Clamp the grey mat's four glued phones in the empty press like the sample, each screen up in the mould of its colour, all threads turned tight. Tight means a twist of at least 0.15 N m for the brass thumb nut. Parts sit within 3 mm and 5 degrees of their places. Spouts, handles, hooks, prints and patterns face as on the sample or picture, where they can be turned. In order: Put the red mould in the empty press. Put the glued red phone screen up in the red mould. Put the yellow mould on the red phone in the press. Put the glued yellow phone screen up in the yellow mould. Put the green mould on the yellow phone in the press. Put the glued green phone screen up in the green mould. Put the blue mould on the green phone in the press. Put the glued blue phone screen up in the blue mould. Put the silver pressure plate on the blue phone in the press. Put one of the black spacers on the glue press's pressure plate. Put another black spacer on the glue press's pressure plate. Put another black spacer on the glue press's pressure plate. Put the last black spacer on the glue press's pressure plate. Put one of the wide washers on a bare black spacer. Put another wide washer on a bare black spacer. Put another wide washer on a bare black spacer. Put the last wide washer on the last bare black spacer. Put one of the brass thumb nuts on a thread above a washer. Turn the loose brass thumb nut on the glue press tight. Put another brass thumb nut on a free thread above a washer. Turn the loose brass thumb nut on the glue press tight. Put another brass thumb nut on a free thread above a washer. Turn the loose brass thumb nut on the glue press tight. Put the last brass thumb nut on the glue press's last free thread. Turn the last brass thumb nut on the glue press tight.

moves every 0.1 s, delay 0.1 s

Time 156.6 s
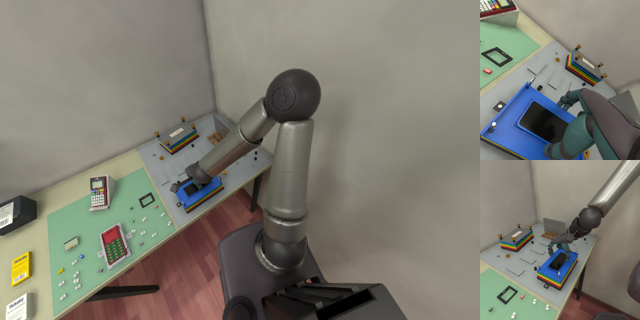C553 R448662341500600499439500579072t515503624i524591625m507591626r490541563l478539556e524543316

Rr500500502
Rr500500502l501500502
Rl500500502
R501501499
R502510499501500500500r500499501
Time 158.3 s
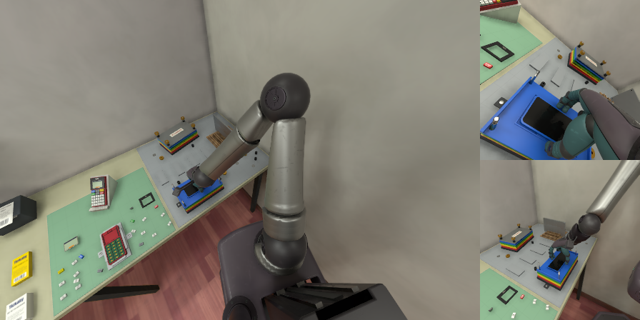C553 R448670341500600500439500579062t515508624i524585625m506585626r490540566l478539559e522548323

Rt500504500i500495500m500499500
Rt499500500i499500500m500499500
Rt500504500i499498500m500497499r500500499
Rt500509500i499496500m500495499r500500497l501500498
Rt501512500i500494500m500493499
Rt501511499r500500497l501501497
R501499500500499500500t501511499i500494500m500493499r500500497
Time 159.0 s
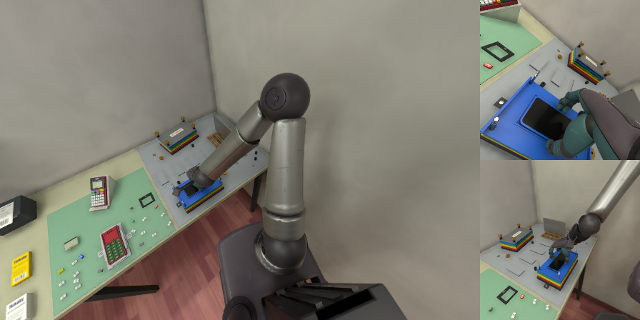C553 R448670341500600500439500579057t515511625i524582626m507583626r490540564l479539557e522548323

Rl501500498
Rt500509499r500500497l500500498
Rt500506500i500496500m500495499l500500498
hold
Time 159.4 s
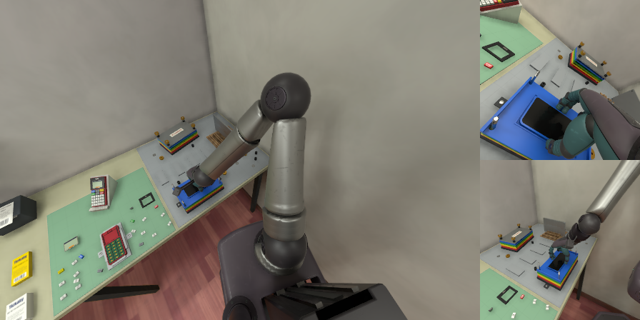C553 R448670341500600500438500578057t515511625i524582626m507583626r490540560l479540554e522548323

Rr500501499l500501499
hold
Rt500506500i500498500m500497500
Rt500502500i500499500m500499500l500499500
Rt500499500i500501500m500501500r500499500
Rt500497500i500503500m500503500
R502500499500500501500t500495500i500505500m500505500
Rt500492500i500508500m500507500r500500502l500500502
R501498499500500500500t500495500i500505500r500500502l500500503
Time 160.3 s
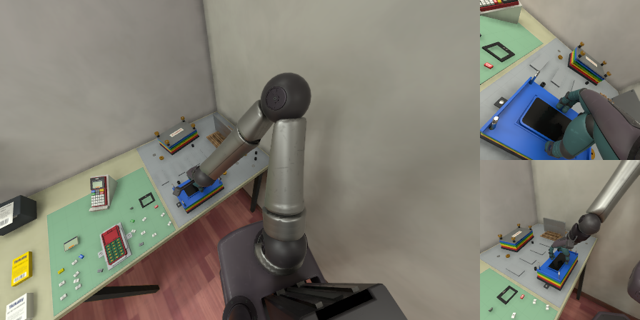C553 R448670341499600500438500578067t515505625i524588626m507587626r490540560l478540554e522548324

R501494499t500498500r500501505
R500488500l500500503
R501481500r500501503e505486480
R501476499r500500502e506483474
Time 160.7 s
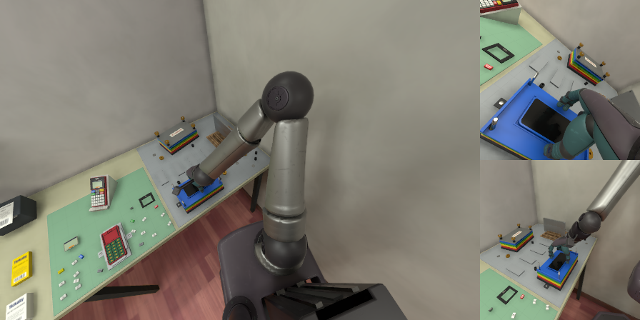C553 R448666341500600500438500578072t515503625i524590626m507591626r490541564l478540558e523545319

R501481499r500500502l501500501
R501489499l501499502
Rl501500501
Rl500500501
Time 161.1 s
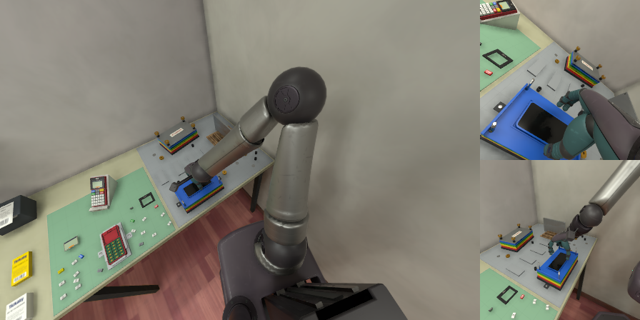C553 R448661341500600500438500578072t515503625i524590626m507591626r490540566l479539559e524542314

hold
R501497500500501500500t500504500i499496500m500494500
R501486501500506500500t500510500i499490500m500488500
R503473506500513500500t500510500m500488500
R507461521501523500500t500510500i500490500m500488500
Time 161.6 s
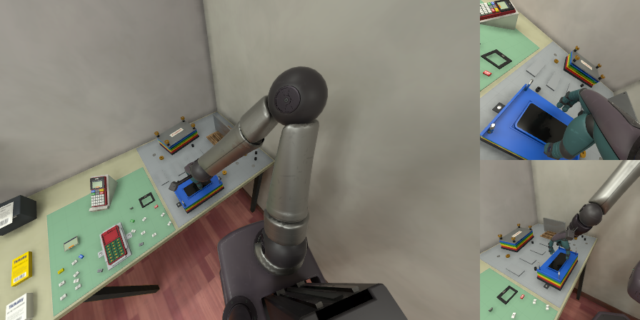C553 R448659341500600500441500581059t515509625i523584626m507583626r490540566l478539560e524539309

R513458540500532500500t500509500i500489500m500487500
R517466558500536500500t500509500i500488500m500487500
R520478567499536500500t500509500i500486500m500488500
R521490572500534500500t500510499i500493499m500494499
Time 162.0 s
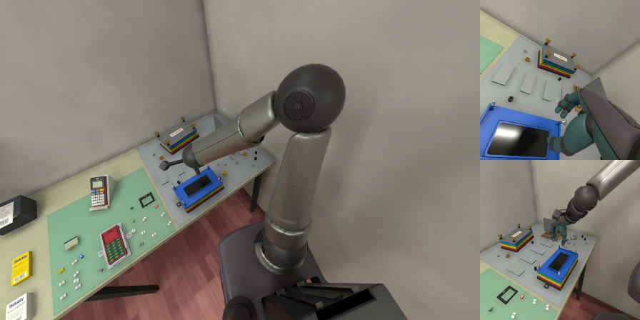C553 R452646357500600500475500597034t515520625i523570626m507567626r490540566l478539560e525538307

R522496574500533499500i500496499m500499499
R522499575500532499500i500496499m499496499r500500499l500500499
R522499575501532500500t500502500i500497500m500499500r499500500l501500500
R522499575501532500500t500503500
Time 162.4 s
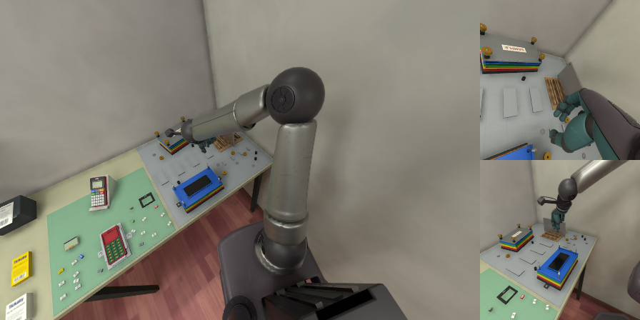C553 R460644383500600499516501599020t515528624i523563625m506562625r490540566l478539559e522546320

R521499574501532500500
R521500574501531499500i500499500m500499500
R521500573501531499500t500505499i500497499m499496499r500500498l500500499
R521500571501529500500t500501500i500499500m500499500r501500500l500499500
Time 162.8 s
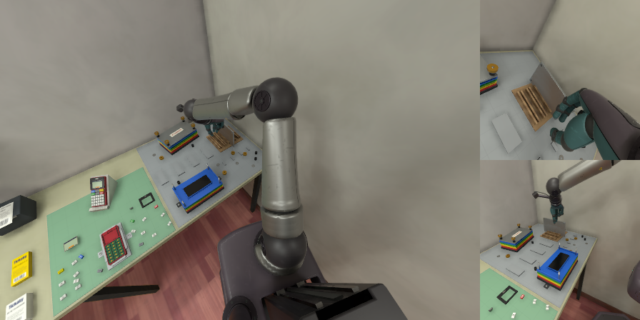C553 R467644410500600499552501585016t516530624i523561625m507562625r490540566l479539560e515559334

R520501567501527500500t499499500i500501500m500501500
R516506552501521500500t499499501r500500501l500500501
R510514534501514500500
R506513517501507500500
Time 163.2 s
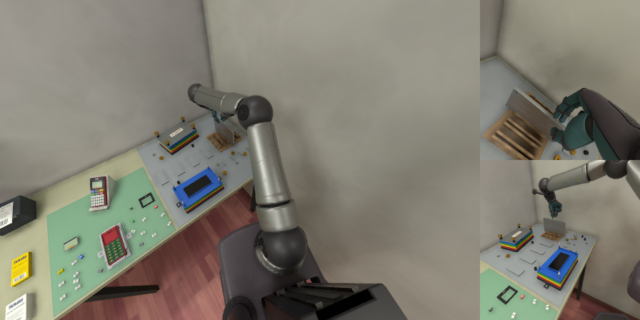C553 R473646431500600499576500565016t515531624i523562625m506562625r490540566l479539560e507577344

R503508506
hold
hold
R501505500
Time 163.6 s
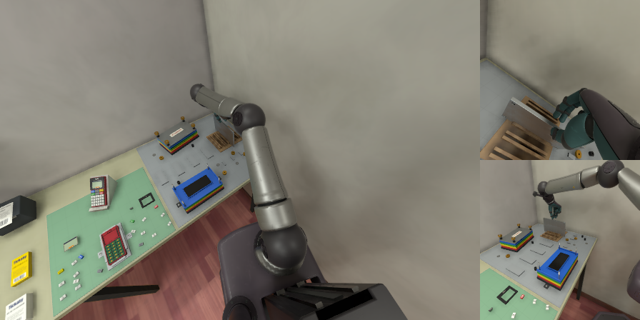C553 R474649434500600499578500562015t515532625i523562625m506562625r490540566l478539560e506579345

R501511500501500501500
R501520499
R501526499
R501527499
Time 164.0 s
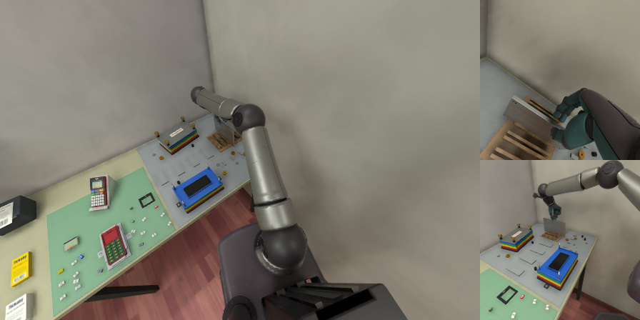C553 R474654435500600500578500562015t515532625i523562625m506562625r490540566l478539560e506581346

R501523499
R501513499
hold
hold
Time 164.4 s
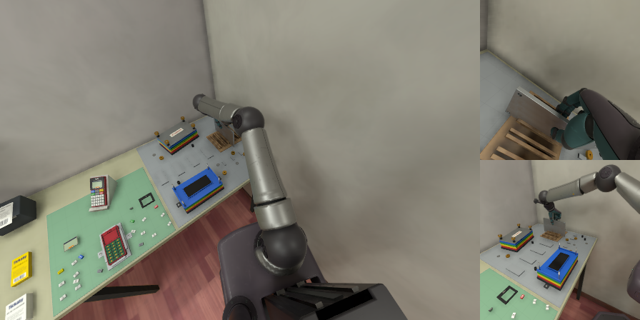C553 R474661434500600500578500562015t515532625i523562625m506562625r490540566l478539560e506584347

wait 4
R501499498
hold
hold
hold
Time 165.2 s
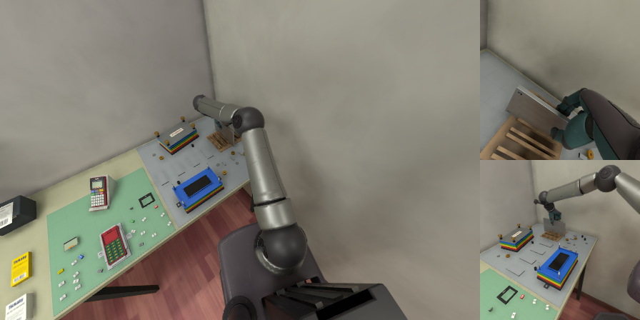C553 R474661434500600500578500562015t515532625i523562625m506562625r490540566l478539560e506584347

Rt500506500i500496501m500496501
hold
Rt500506500i500495500m500495500
Rt500505499i500493499m500494499
Rt500503500i500493500m500496500
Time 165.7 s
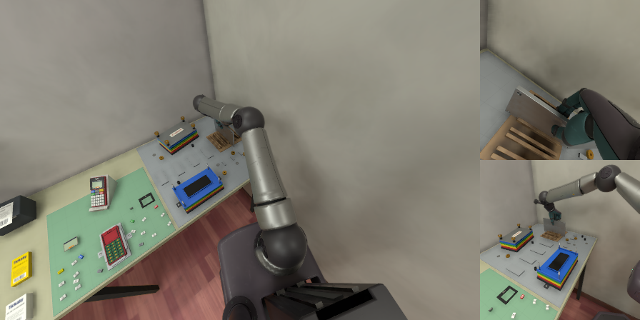C553 R474661434500600500578500562006t515537625i524558626m506558626r490540566l478539560e506584347

Rt501506498i500497499m500497499
Rt502516494i498494497m499494497r500500497l500500498
Rt503526489i497490494m499490494l501500497
R501498500t503526488i497488494m499489494r500500497
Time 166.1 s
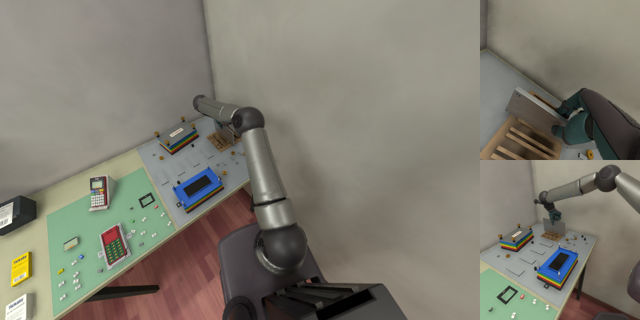C553 R474662434500600500578500562003t515538624i524556626m506556626r490540565l478539559e506584347

R501492499t503525489i497486494m499488493r500500497l501501497
R501484499r500500497
R502465497501500500500l501500498
R502448494503498499500m499488494r500500497l500500498
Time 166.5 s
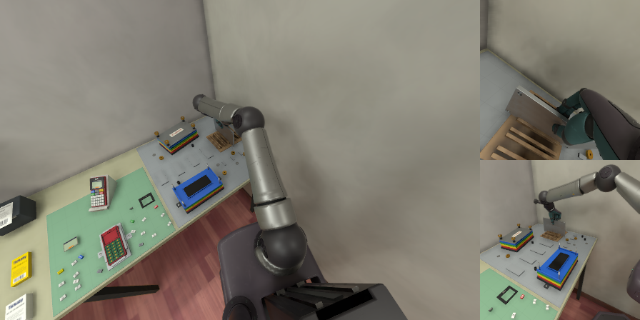C553 R474659434500600500578500562002t515539624i523556625m506556625r490540561l479540555e506582346

R495436487512491498500
R485437481522483497500r500501497l500500498
R477444477530477497500
R473454475534474496500r500501498l500501498
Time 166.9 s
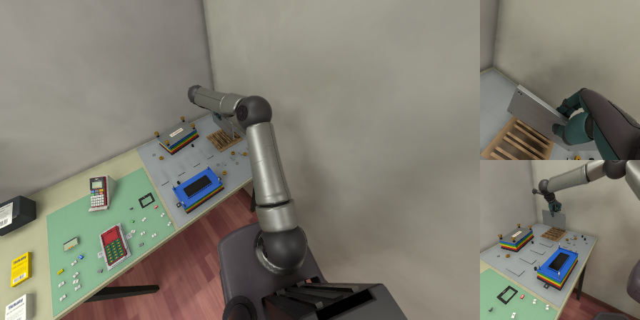C553 R471639430501598517569486571002t515539624i523556626m506556625r490541558l479540553e510562335

R471461476534473496500
R469466476534473496500
R466471477534473497500r500501499l500501499
R462476477535472497500
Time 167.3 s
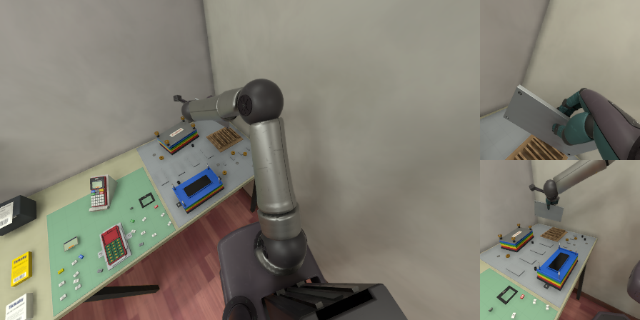C553 R460625424494583556543452576002t514539624i523556625m506556625r490541557l478541552e509550322

R457482477535472497500
R453487477535472497500r499501499
R448494478535472497500
R445498478536472497500
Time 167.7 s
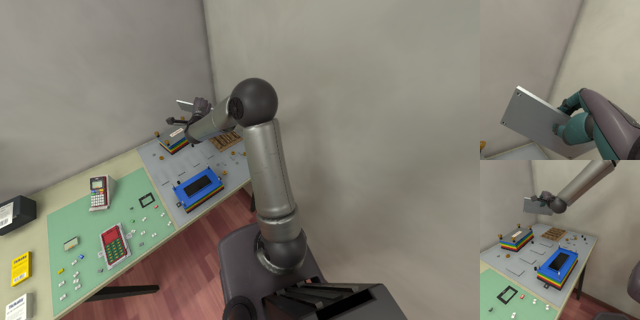C553 R444619418475555580517421559002t514539624i523556626m506556626r490542556l478542551e503552323

R442503479536471497500
R442506479535472497500
R450508482530476498500
R462506486524482498500
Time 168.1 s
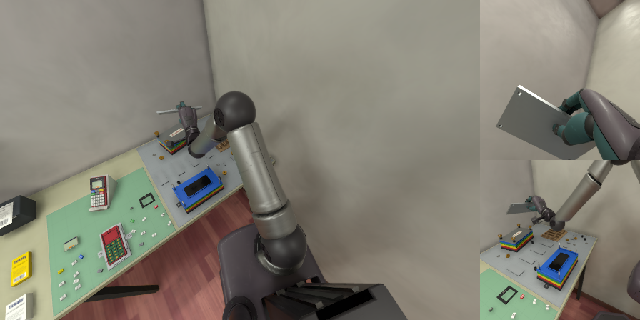C553 R422619411448522583498403524002t514539624i523556626m506557626r489543556l478542551e492567331

R479503492515489499500
R492499496
hold
Rm500486493
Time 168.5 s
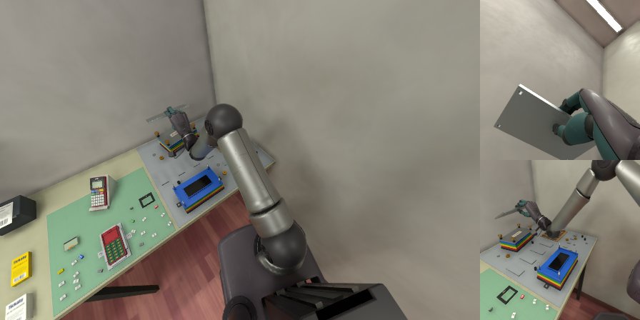C553 R414621408438510578494400507002t514539624i523556626m506557626r489543556l478542551e489572333

R501497500501500501500
hold
hold
hold
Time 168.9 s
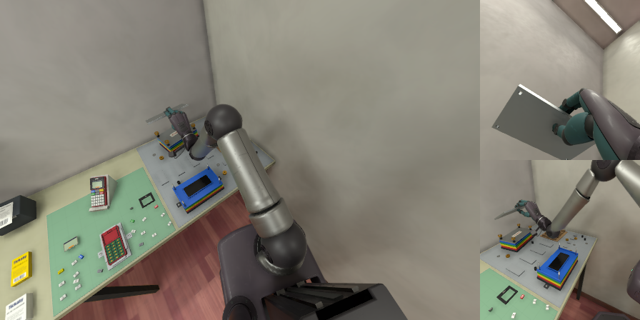C553 R414621408438509578494400507002t514539624i523556626m508557626r489543556l478542551e488573334

hold
hold
R503497500t503524490i498487495m497486492
hold
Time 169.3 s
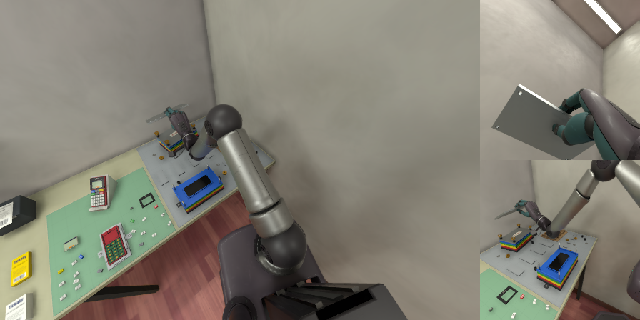C553 R414620408438509578495400507002t514539624i523556626m507557626r489543556l478542551e488573334

hold
hold
hold
B499500500
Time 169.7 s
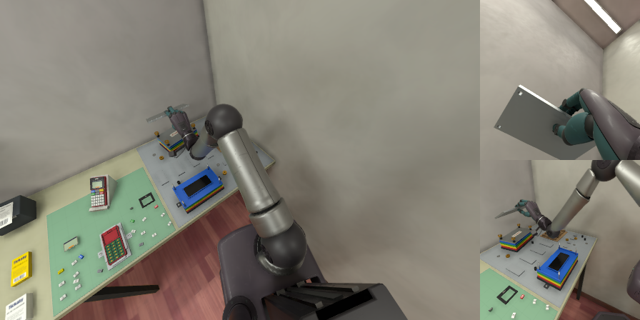C553 R414620409438509578495400507002t514539624i523556626m504556626r489543556l478542551e489572334

B494499500
B485497500
R502496497 B474494500
B464492501
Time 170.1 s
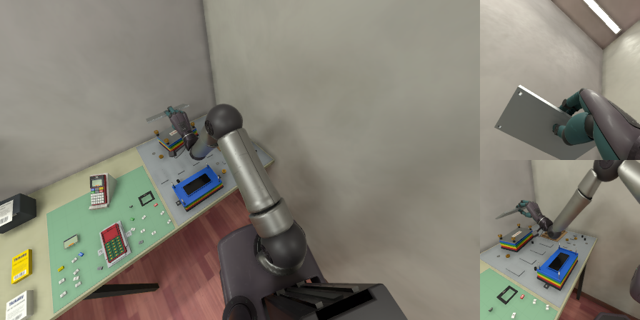C553 R414620408438509578494400507002t514539624i523556626m504556626r489543556l478542551e489572332

B455490501
B448489500
B443488500
Rm501486491 B439487501
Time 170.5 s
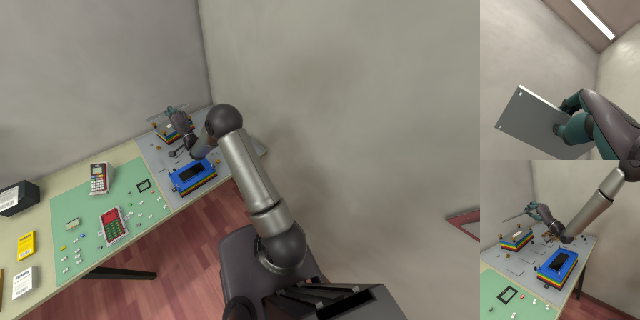C553 R414620408438509578495400507002t514539624i523556626m504556626r489543556l478542551e489572333

B437486501
B436486501
B438487501
B441488501
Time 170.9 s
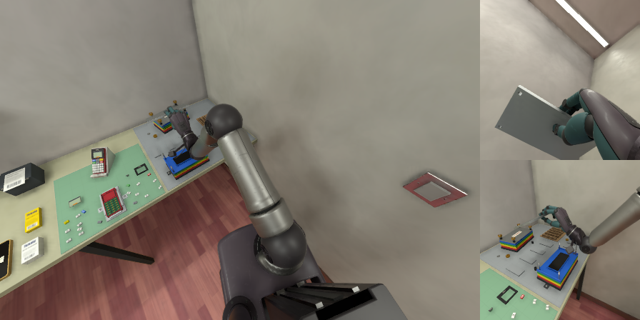C553 R414620408438509578495400507002t514539624i523556626m504556626r489543556l478542551e488572334

B446488500
B452489500
B460491501
B469494501
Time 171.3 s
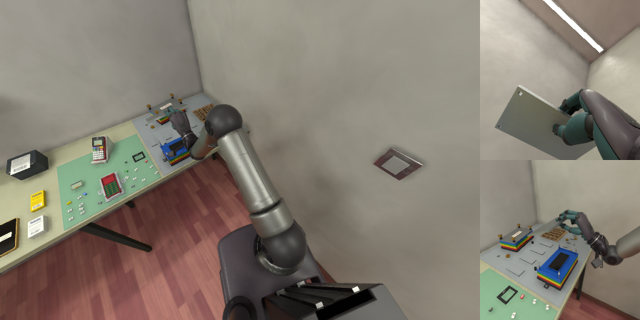C553 R414620409438509578495400507002t514539624i523556626m504556626r489543556l478542551e488573334

B479496500
B490498500
hold
hold
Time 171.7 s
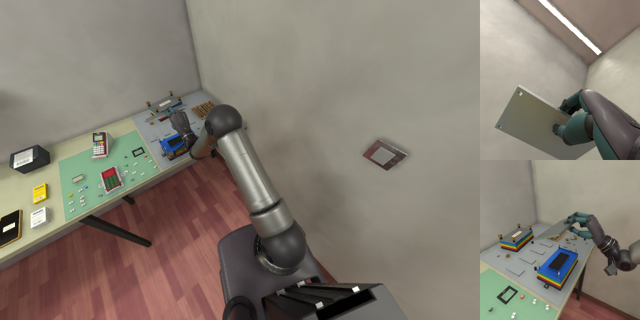C553 R414620409438509578494400507002t514539624i523556626m504556626r489543556l478542551e488573334

hold
hold
hold
hold
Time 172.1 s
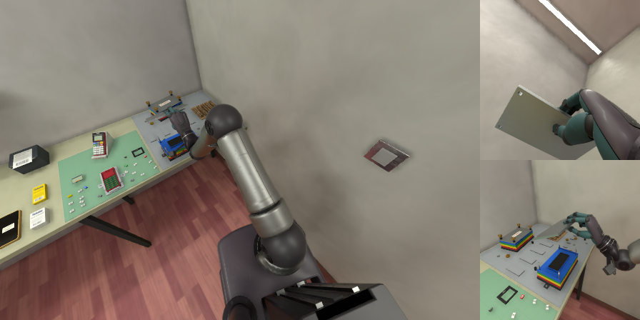C553 R414620408438509578495400507002t514539624i523556626m504556626r489543556l478542551e489572334

hold
R502509500503500503500
R502521501506499506500
R502538502510498509500
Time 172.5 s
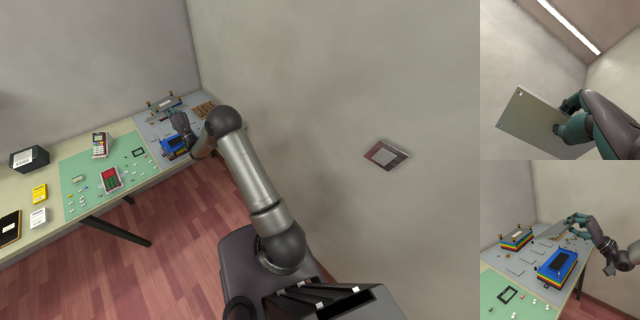C553 R414623409437505578497400504002t514539624i523556626m504556626r489543556l478542551e487577336

R502550502513498512500
R502558501515497514500
R502560501516497514500t504523490i498486494m501485491
R503556500514498512500
